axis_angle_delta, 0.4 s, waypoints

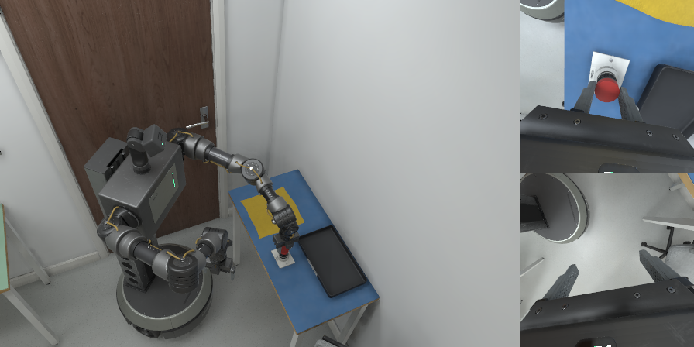R 439 -146 916, 0 0 -100, 99 10 0, 110. L 654 108 855, 0 0 -100, 72 70 1, 41. Base. Camera 828 -904 2597, -19 61 -77, 94 35 5

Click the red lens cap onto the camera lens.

right position: 0.1 0.0 0.0
left position: 0.0 0.0 0.5; rotation: -0.20 0.95 -0.22 0.3; gripper: 3.1
base: 0.0 0.0 0.0
